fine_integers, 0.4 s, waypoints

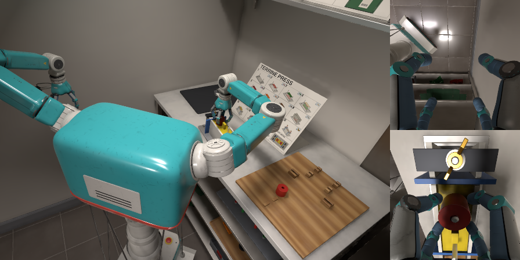R 522 -199 129, 0 2 -100, -9 -100 -2, 52, tips 0 -32 123, 32 0 123, 0 33 123, -33 0 123. L 250 504 189, 0 0 -100, -7 100 0, 89, tips 0 51 123, 51 0 123, 0 -51 123, -51 0 123. Base. Camera -474 -339 831, 76 21 -62, 31 -95 6
52220,-19884,12919,-31184,1368,91,5179,0,-3243,12328,3229,0,12312,0,3276,12327,-3259,0,12324,25018,50439,18898,1093,-31379,-47,8926,0,5138,12297,5076,0,12328,0,-5128,12317,-5123,0,12321,0,0,0

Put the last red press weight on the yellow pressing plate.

51955,-20285,15980,-31183,1369,89,5592,0,-3551,12328,3554,0,12312,0,3580,12327,-3559,0,12324,24994,50451,18926,1222,-31378,-30,8974,0,5178,12292,5177,0,12324,0,-5171,12313,-5166,0,12315,-14,-1,-1
